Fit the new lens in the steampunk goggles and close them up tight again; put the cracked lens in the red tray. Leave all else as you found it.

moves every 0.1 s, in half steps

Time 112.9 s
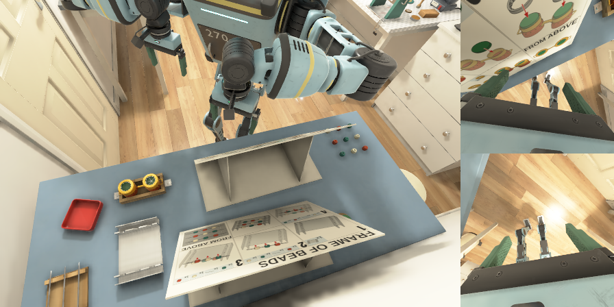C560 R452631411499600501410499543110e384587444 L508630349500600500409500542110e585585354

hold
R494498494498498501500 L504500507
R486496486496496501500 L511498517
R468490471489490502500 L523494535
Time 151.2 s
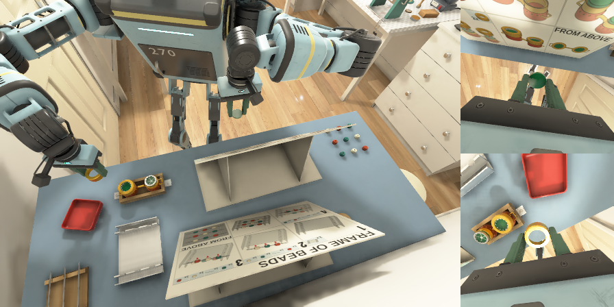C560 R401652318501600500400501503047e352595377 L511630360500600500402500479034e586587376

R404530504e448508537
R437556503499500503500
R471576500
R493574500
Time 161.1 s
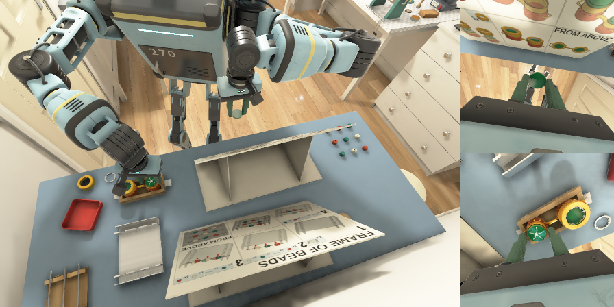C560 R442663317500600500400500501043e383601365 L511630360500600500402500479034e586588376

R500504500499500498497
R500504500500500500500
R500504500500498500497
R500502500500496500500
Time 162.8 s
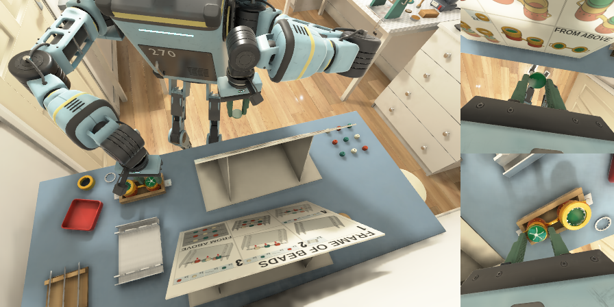C560 R442663317500600500400500500044e383601365 L511630360500600500402500479034e586588376

R500496500
R500498500500500500496
hold
hold
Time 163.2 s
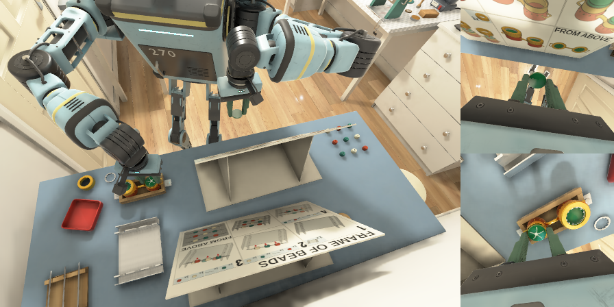C560 R442662317500600500400500500037e383601365 L511630360500600500402500479034e586588376

R499504498
R499504498500500500497
hold
R501500502500500500497
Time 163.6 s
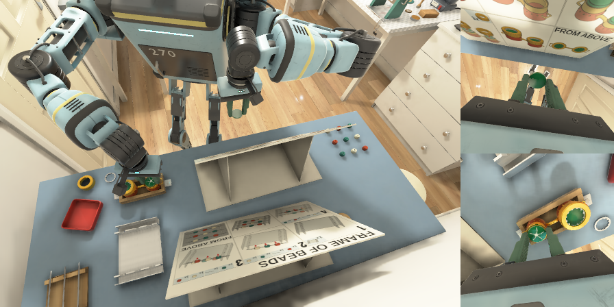C560 R442663317500600500400500500035e383601365 L511630360500600500402500479034e586588376

hold
R500500500500500500497
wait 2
R500488500
R497472499
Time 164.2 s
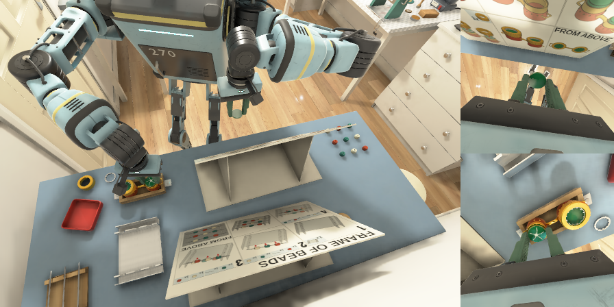C560 R442662317500600500400500500034e383601365 L511630360500600500402500479034e586588376

R482454491
R461446481
R431464469
R410486459
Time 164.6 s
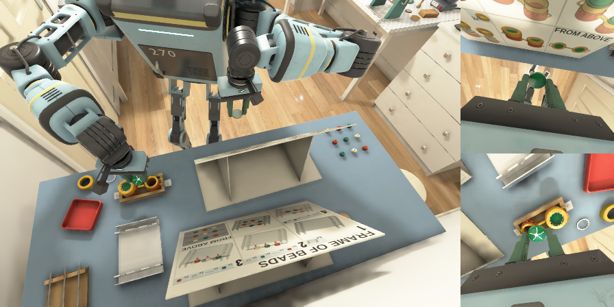C560 R434652313500600500400500500034e378596366 L512630361500600500402500479034e586588376

R400500454
R402500454
R402502454
R402504454
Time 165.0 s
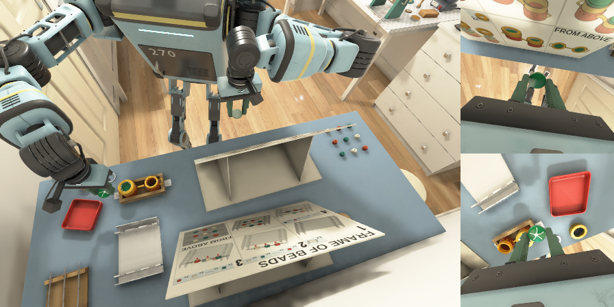C560 R412652303500600500400500500034e371596368 L511630360500600500402500479034e586588376

R407518458
R421532464
R447548475
R474554486
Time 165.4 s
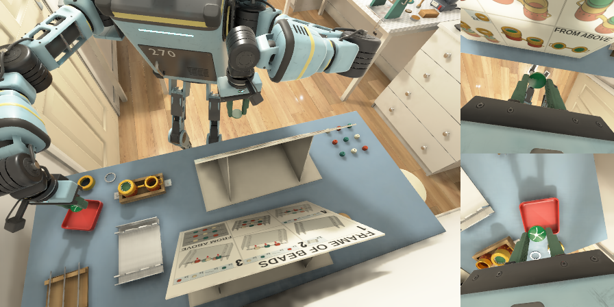C560 R395659295501600500400501500034e370600368 L511630360500600500402500479034e586588376

R491542494
R497526499
R500512500
hold
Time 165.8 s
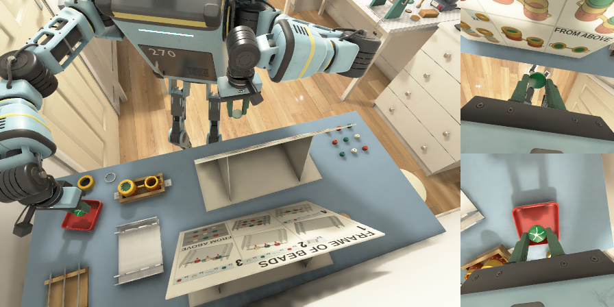C560 R393665295500600500400500500034e371604368 L511630360500600500402500479034e586588376

hold
hold
hold
R498506489
R495514482
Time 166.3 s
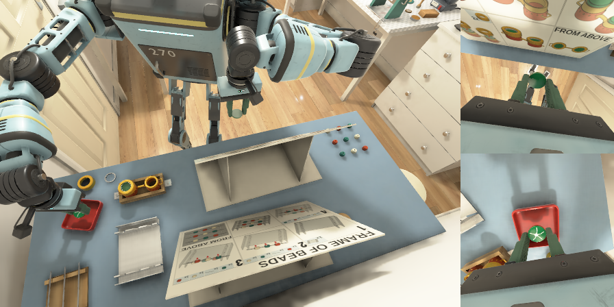C560 R393666293500600500400500500034e372604367 L511630361500600500402500479034e586588376

R496524486
R498528494
R499526498
R499520498500500500511
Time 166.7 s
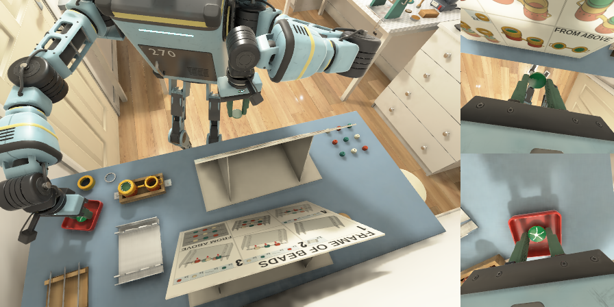C560 R392672292500600500400500500034e376607366 L511630360500600500402500479034e586588376

R500512500
hold
hold
hold
hold
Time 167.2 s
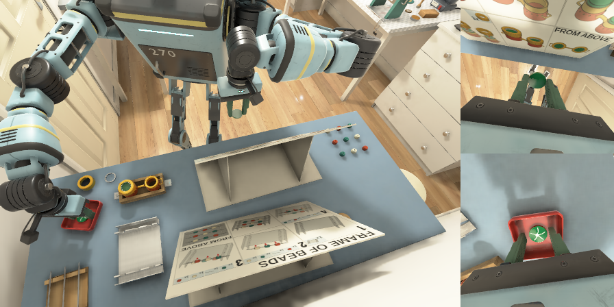C560 R393673292500600500400500500045e377608366 L511630360500600500402500479034e586588376

R500492500 L488502493
R500480500500500500500 L475504483
R499460498 L450506468
R499446498 L430508456
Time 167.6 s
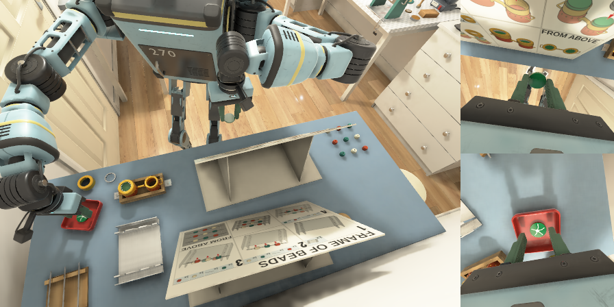C560 R393666292500600500400500500045e376605366 L503631355500600500402500479034e580587370

R499434498 L417510447e425490437
R498432501 L410510444
R501440502 L408510441
R501456502 L408512441
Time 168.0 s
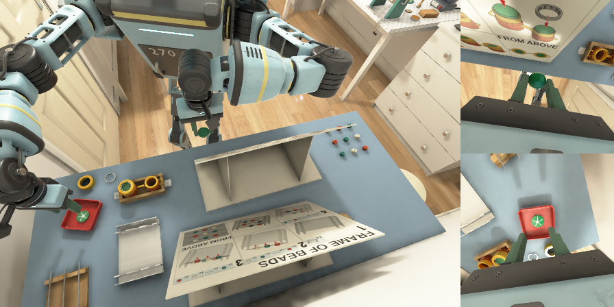C560 R392653292500600500400500500045e375598367 L484633343501600501402501479034e561586357

R500468500 L408512441
R500480500 L408512441
L408510441e406496474
L408510441
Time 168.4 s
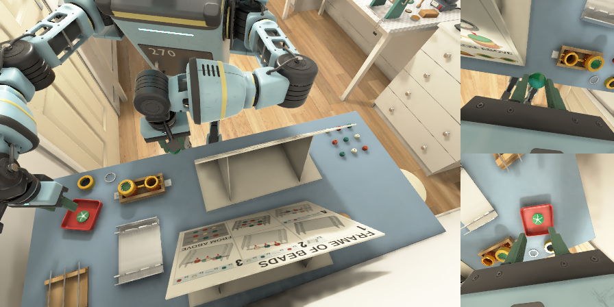C560 R393649292500600500400500500045e375596367 L463635330501600501402501479034e540587349

L408518441
L413530445
L427552452
L444570463
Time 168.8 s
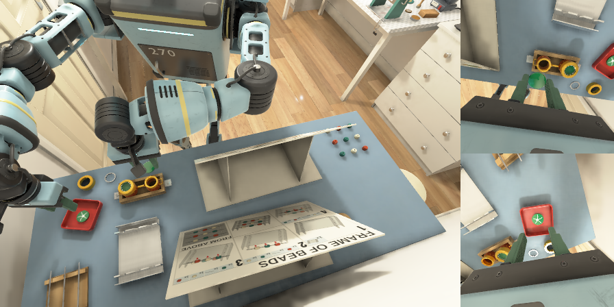C560 R392649292500600500400500500045e375596367 L446645319501600501402501479034e519590346

L466574477
L485564488497500502500
L497546495
L499528498
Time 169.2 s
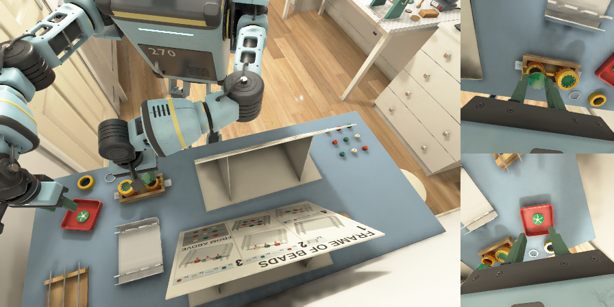C560 R393649292500600500400500500045e375596367 L442657316500600500402500479034e513598346

L500514500
hold
hold
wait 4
L500502500
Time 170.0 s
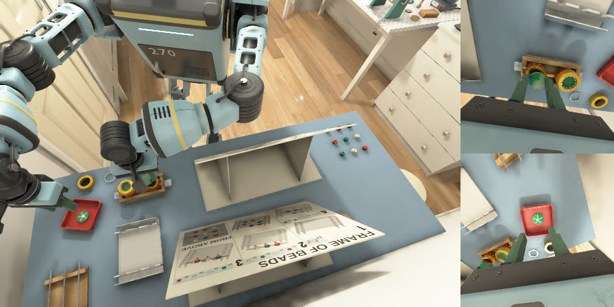C560 R393649292500600500400500500045e375596367 L442658316500600500402500479034e513599346

L503506501
L504510502
L505510504
L504510502
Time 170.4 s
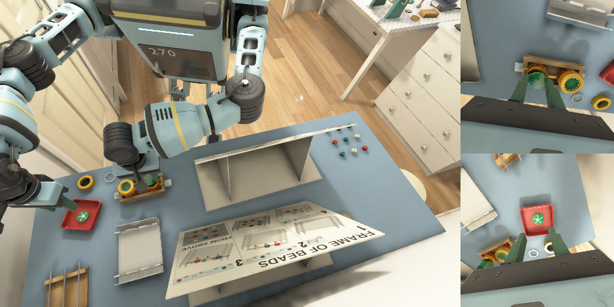C560 R393649292500600500400500500045e375596367 L443660317500600500402500479034e514600346

L502510499
L501510497
L501510497
L501510497
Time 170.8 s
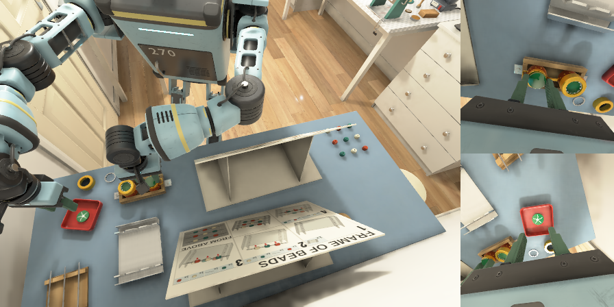C560 R393649292500600500400500500045e375596367 L443662316500600500402500479034e514601346

L502510496
L500500500
hold
hold
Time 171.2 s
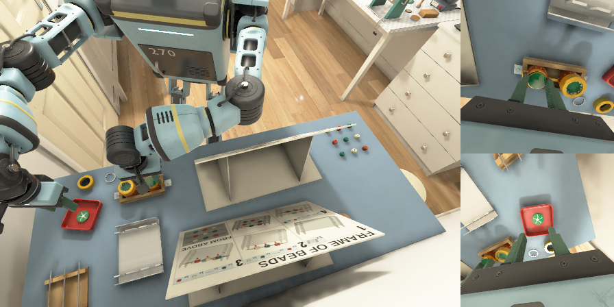C560 R392649292500600500400500500045e375596367 L443662316500600500402500479034e514601346

hold
hold
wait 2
L501500502500500500514
L501500502500502500500
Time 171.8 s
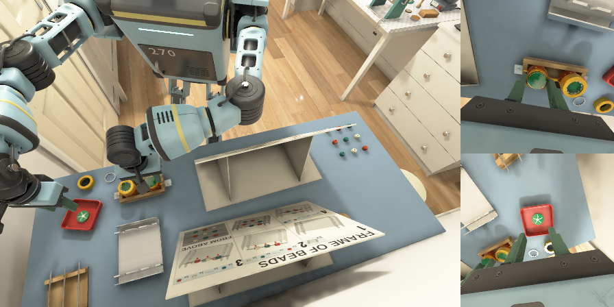C560 R393649292500600500400500500045e375596367 L443662316500600500402500479047e514601346

L500500500500504500500
hold
L500500500
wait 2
R503502512 L500486500
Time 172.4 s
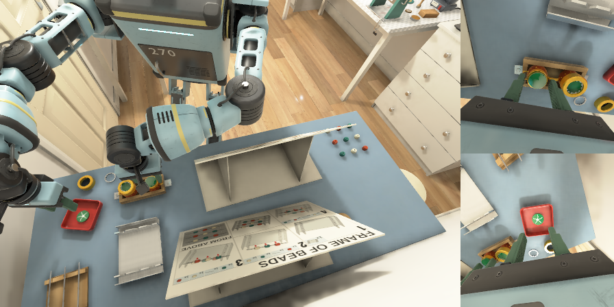C560 R393649292500600500400500500045e375596367 L443662316500600500402500481048e514601346

R509504528 L501470502
R515508548 L506448508
R523512567 L514432517
R528514582 L532430537
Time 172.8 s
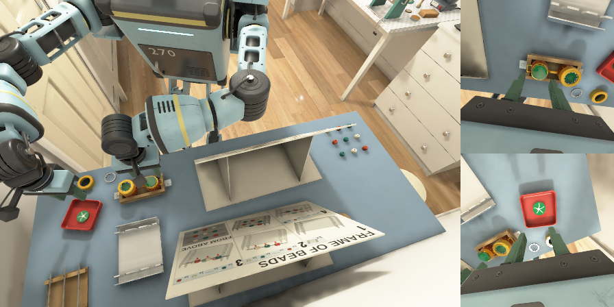C560 R396651302500600500400500500045e363596371 L445651318500600500402500480048e517595346

R533518593 L550440558
R531532590 L562450572
R528550578 L566458578
R518560553 L570464576
